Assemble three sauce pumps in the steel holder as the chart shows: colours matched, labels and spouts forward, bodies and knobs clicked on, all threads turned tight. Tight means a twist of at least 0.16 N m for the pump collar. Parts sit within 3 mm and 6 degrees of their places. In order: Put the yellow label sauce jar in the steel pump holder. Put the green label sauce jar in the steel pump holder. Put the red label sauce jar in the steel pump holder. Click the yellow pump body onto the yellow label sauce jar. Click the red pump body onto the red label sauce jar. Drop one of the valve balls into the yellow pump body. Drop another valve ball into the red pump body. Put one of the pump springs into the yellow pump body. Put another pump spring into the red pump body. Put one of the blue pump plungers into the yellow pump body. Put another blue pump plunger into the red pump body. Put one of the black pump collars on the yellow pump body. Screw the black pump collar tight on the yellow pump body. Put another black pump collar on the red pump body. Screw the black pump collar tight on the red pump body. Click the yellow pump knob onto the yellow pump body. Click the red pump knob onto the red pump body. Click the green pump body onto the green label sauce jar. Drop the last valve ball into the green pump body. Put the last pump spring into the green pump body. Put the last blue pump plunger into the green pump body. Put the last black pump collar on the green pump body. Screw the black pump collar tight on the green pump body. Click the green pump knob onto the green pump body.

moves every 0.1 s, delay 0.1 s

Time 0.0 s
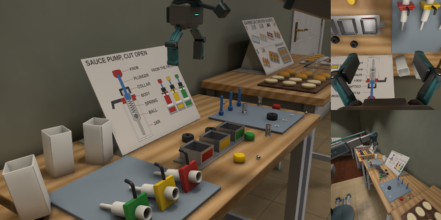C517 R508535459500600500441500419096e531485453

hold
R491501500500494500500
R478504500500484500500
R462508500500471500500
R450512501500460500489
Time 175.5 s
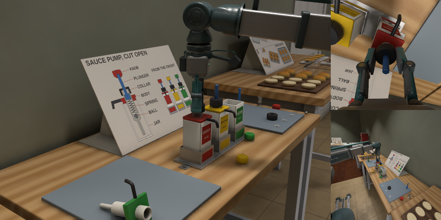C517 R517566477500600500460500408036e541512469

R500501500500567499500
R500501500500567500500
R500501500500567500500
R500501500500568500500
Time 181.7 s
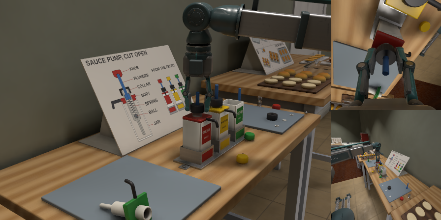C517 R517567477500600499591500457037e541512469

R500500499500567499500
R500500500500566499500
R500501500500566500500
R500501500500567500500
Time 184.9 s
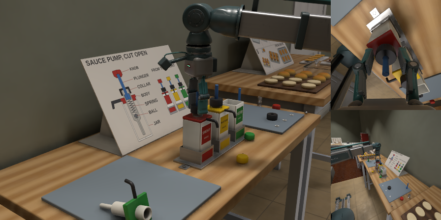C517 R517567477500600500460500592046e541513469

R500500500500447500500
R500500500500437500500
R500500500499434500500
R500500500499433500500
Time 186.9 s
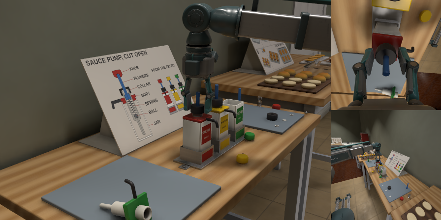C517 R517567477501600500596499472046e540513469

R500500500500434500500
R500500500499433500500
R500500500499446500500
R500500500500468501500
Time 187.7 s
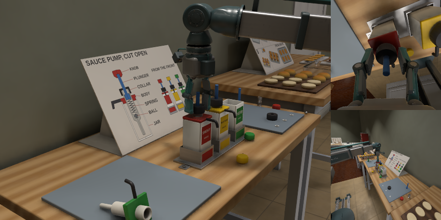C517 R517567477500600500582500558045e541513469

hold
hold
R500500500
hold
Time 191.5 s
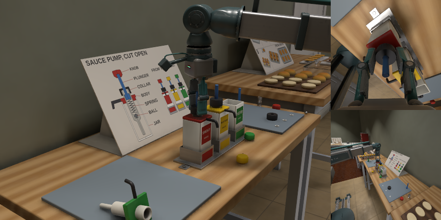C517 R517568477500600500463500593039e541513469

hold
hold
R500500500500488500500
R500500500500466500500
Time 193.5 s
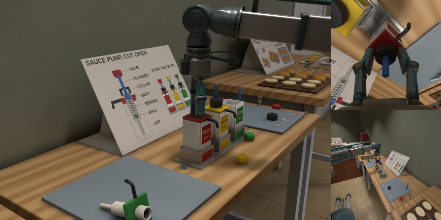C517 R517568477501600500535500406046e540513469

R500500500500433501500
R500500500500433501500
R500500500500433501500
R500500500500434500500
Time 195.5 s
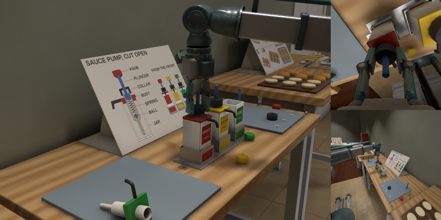C517 R517568477500600500593500536036e541513469

R500500500500566500500
R500500500500566500500
R500500500500567500500
R500500500500567499500
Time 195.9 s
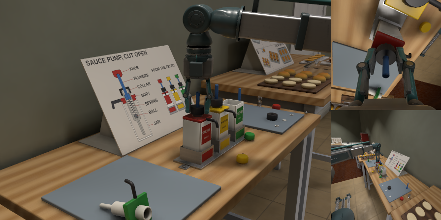C517 R517568477500600500590500457036e541514469

R500500500500567499500
R500500500500566499500
R500500499500566499500
R500500499500567499500
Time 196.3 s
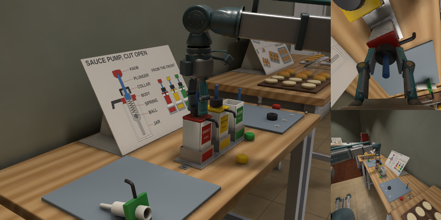C517 R517568477500600500530500405036e541514469

R500500500500567499500
R500500500500567500500
R501500500500566500500
R500500500500566500500
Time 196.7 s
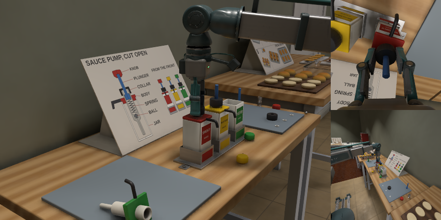C517 R517568477500600500450500413036e541514469

R500499500500567499500
R500499500500567499500
R500499500500567500500
R501500499500566500500
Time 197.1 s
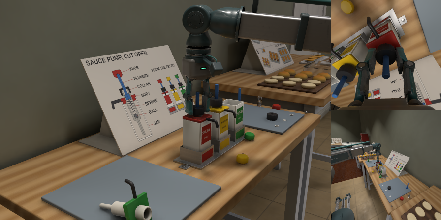C517 R517568477501600500403501478036e541514469

R501500499500567500500
R500500499500567500500
R500499500499568500500
R500499501500568500500
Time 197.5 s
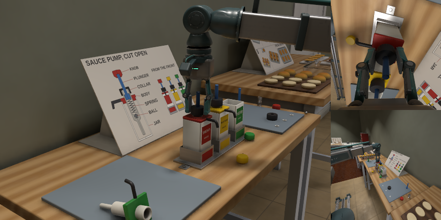C517 R517568476500600500417500555037e541514469

R501500501500556500500
R500500500500534500500
hold
hold
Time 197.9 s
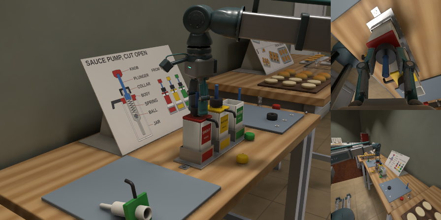C517 R517568477500600500459500591037e541514469

hold
hold
R500500500500502500510
R500500500500502500509
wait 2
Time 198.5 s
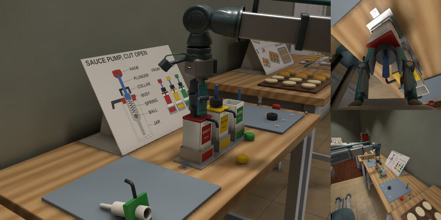C517 R517568477500600500462500593040e541514469

hold
hold
hold
hold
R500487500
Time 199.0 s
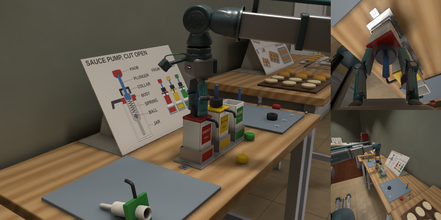C517 R517568477500600500463500593046e541514469

R500474500500499500500
R501462501500495500500
R504460504500490500500
R510469513500478500500
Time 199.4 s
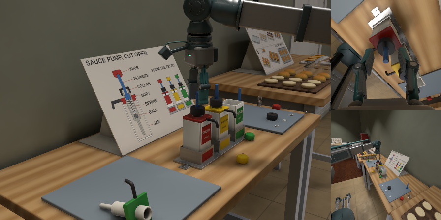C517 R518557477500600500458500591046e541504470

R517482522500467500504
R521494528500459499500
R522501530500456500500
R522506529500455500500
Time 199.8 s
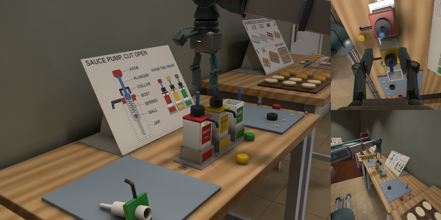C517 R524552486500600500423500563050e547500477

R522509529500456500500
R520511526501462500500
R516511520501471500500
R510508512500483500500
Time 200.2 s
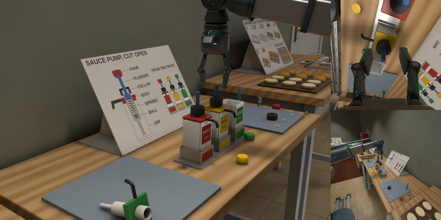C517 R531556496500600500402500520050e553503485

R504504505500492500500
hold
hold
hold
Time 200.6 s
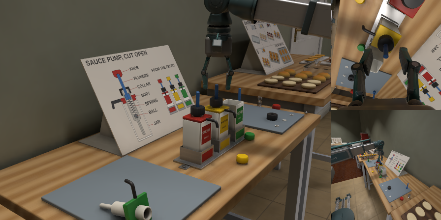C517 R532557497500600500401500513050e554504486

R500510500
R500521500
R500527500
R500525500
R500518500
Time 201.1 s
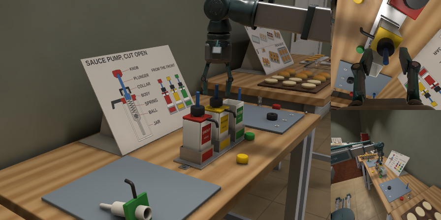C517 R532564497500600500401500513050e554511486

R500513500
hold
hold
hold
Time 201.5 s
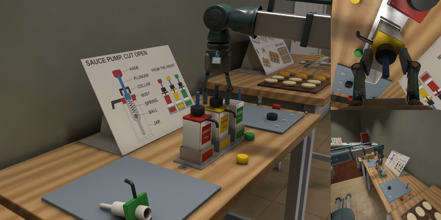C517 R532568497500600500401500513050e555514486

R500500500500500499477
hold
hold
hold
hold
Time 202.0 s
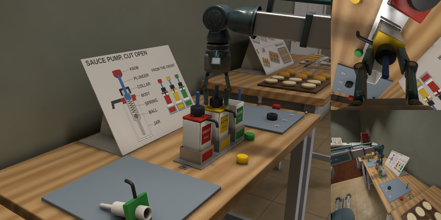C517 R532568497501600500401501514037e554514486

hold
R500500500500512500500
R500500500501533500500
R500500500501553500500
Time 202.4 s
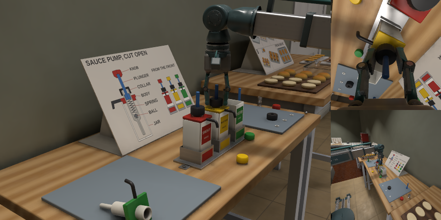C517 R532568497501600500402501521037e554514486

R500500501501563500500
R500500501500566501500
R500500500500566501500
R500500500500555500500
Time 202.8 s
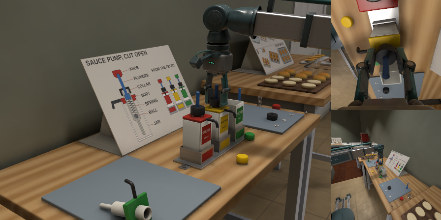C517 R532568497500600500442500581037e554514486

R500500500500533500500
hold
hold
hold
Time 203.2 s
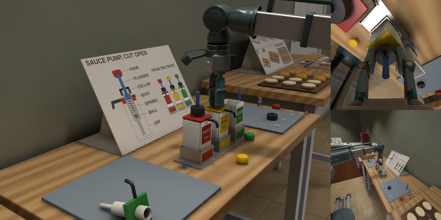C517 R532568497500600500476500597036e554514486

hold
R500500500500513500500
R500500500500526500500
R500500500500535500500
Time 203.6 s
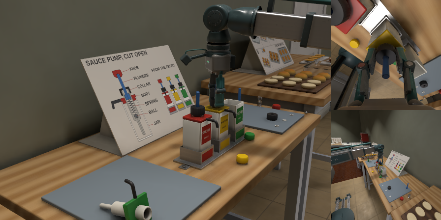C517 R532568497500600500488500599037e554514486

R500500500501536500500
R500500500501525500500
R500500500500513500500
hold
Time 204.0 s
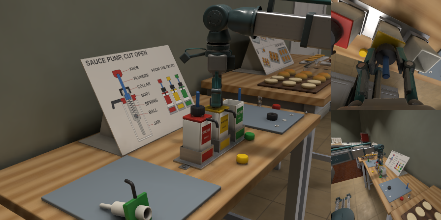C517 R532568497501600500520500598037e554514486

hold
hold
R500500500500502500510
R500500500500502500509
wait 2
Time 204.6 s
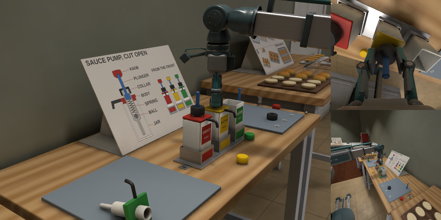C517 R532568497501600500521500598043e554514486

hold
hold
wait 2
R500484500
R500466500500499500500
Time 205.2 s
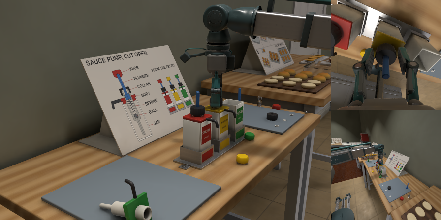C517 R532568497501600500522500598045e554513486

R502449496500495500500
R505445490500490500500
R514460475500481500500
R523485461500474500504
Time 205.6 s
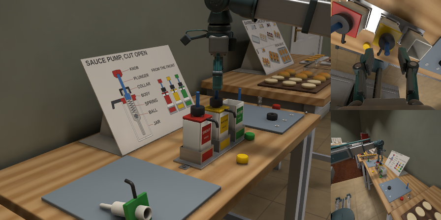C517 R533551495500600500514500599045e556498483

R529518453500467500500
R529542454500462500500
R523561462499459500500
R518569471499458500500
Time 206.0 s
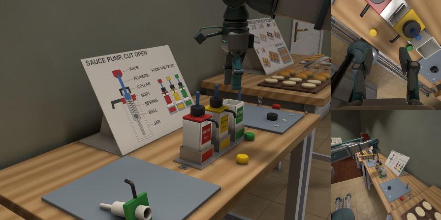C517 R543558479500600501473499596049e567508468

R512574480499459500500
R508574486500462500500
R505566492500469500500
R503553496500477500500
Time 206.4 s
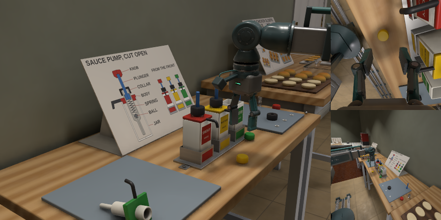C517 R547584472500600500430500572049e571530463

R501532499500487500500
hold
hold
hold
